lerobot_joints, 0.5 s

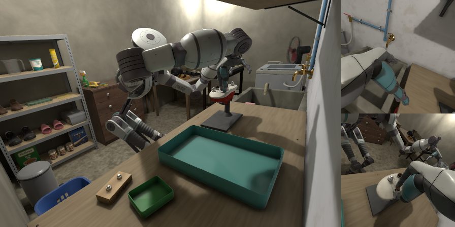R joints -20 121 66 94 143 -85 -76, 667 -302 227, 1 0 -100, -30 95 0, 2, tips 22 41 153, 25 73 155, 9 56 79. L joints 80 33 -7 113 55 -88 61, 796 209 222, 19 -71 -68, -97 -23 -3, 119, tips 21 13 152, 30 -130 154, 6 -130 154. Torso joints 289. Camera 648 -1240 467, -27 89 -37, 96 25 -8
{"right_j1.pos": -19.6, "right_j2.pos": 120.6, "right_j3.pos": 65.9, "right_j4.pos": 94.0, "right_j5.pos": 142.9, "right_j6.pos": -85.4, "right_j7.pos": -75.9, "right_grip.pos": 2, "right_thumb_x.pos": 21.6, "right_thumb_y.pos": 41.5, "right_thumb_z.pos": 153.3, "right_index_x.pos": 24.6, "right_index_y.pos": 73.1, "right_index_z.pos": 155.1, "right_middle_x.pos": 8.6, "right_middle_y.pos": 55.5, "right_middle_z.pos": 79.1, "left_j1.pos": 80.4, "left_j2.pos": 33.0, "left_j3.pos": -6.5, "left_j4.pos": 113.1, "left_j5.pos": 54.9, "left_j6.pos": -88.4, "left_j7.pos": 61.3, "left_grip.pos": 100, "left_thumb_x.pos": 21.4, "left_thumb_y.pos": 13.5, "left_thumb_z.pos": 151.9, "left_index_x.pos": 29.9, "left_index_y.pos": -129.6, "left_index_z.pos": 153.6, "left_middle_x.pos": 5.8, "left_middle_y.pos": -130.1, "left_middle_z.pos": 154.5, "t1.pos": 289.3}

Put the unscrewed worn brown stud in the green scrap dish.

{"right_j1.pos": -18.6, "right_j2.pos": 120.6, "right_j3.pos": 66.0, "right_j4.pos": 93.7, "right_j5.pos": 143.1, "right_j6.pos": -86.1, "right_j7.pos": -74.9, "right_grip.pos": 0, "right_thumb_x.pos": 22.6, "right_thumb_y.pos": 49.8, "right_thumb_z.pos": 151.1, "right_index_x.pos": 25.9, "right_index_y.pos": 63.0, "right_index_z.pos": 151.9, "right_middle_x.pos": 8.6, "right_middle_y.pos": 55.5, "right_middle_z.pos": 79.0, "left_j1.pos": 80.4, "left_j2.pos": 33.0, "left_j3.pos": -6.5, "left_j4.pos": 113.2, "left_j5.pos": 55.0, "left_j6.pos": -88.4, "left_j7.pos": 61.3, "left_grip.pos": 100, "left_thumb_x.pos": 21.3, "left_thumb_y.pos": 13.5, "left_thumb_z.pos": 151.9, "left_index_x.pos": 29.9, "left_index_y.pos": -129.6, "left_index_z.pos": 153.6, "left_middle_x.pos": 5.8, "left_middle_y.pos": -130.1, "left_middle_z.pos": 154.5, "t1.pos": 289.3}
